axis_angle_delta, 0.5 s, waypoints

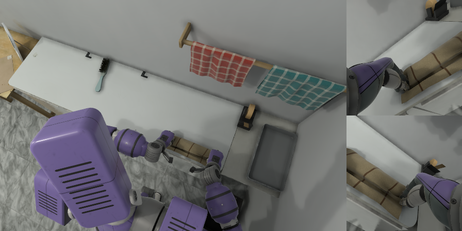R 365 -208 814, 0 0 -100, 100 -1 0, 0, tips 15 42 125, 21 54 127, 4 44 124, -12 47 122. L 369 27 813, 1 0 -100, -100 1 -1, 0, tips 15 -42 126, 22 -53 126, 3 -51 126, -13 -47 122. Base. Camera 144 -190 1965, 30 21 -93, 39 -92 -8

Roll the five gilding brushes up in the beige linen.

right position: 0.1 -0.1 0.7; rotation: -0.40 -0.84 -0.37 1.3; gripper: 0.1; thumb: 0.2 1.7 -0.6; index: -0.1 -1.1 -0.4; middle: 0.0 -0.2 -0.1; ring: 0.0 0.0 0.0
left position: 0.1 0.1 0.8; rotation: -0.19 -0.98 0.00 1.4; thumb: 0.2 -2.1 -0.7; index: -0.2 1.2 -0.4; middle: 0.1 0.7 -0.4; ring: 0.0 0.0 0.0
base: 0.0 0.0 0.0
